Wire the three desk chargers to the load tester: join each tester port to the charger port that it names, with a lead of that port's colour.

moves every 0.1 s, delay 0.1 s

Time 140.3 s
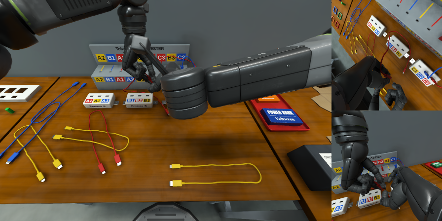C550 R493564333446572544551486585015t517526607i517568608m507544574r490540566l479539560e584519288 L490562335558578476580440501000t509460624i517444626m506455563r490457556l478458551e428517290 E500536

R490504505e489501504
R495504503
Li503515494
R500499499m499500501
Rt500503500i500497500
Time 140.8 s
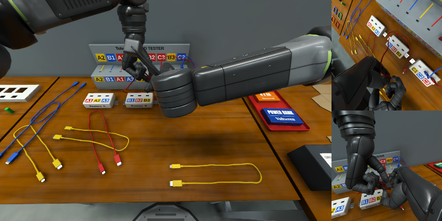C550 R490566335446572545550485585015t517526607i517568608m507544574r490540566l479539560e579519289 L490562334558578476580440501000t509461624i516444626m506455563r490457556l478458551e427517290 E500536

Rt500505500i500495500
hold
Rt500503500i500495500
Ri501495500
Rt500502500i501495500
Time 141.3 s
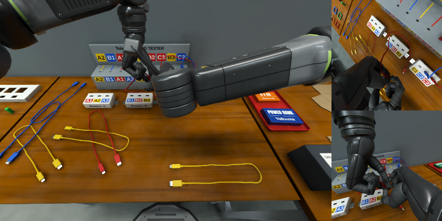C550 R490565335446572545550485585007t517531607i518563608m506544574r490540566l479539560e579519289 L490562334558578476580440501000t509460624i517444626m506455563r490457556l478458551e427517290 E500536

Rt500502500i501495500
Rt500503500i500495500
Rt500503500i499500500
hold
Rt501501498i501496497m500500499l500500499
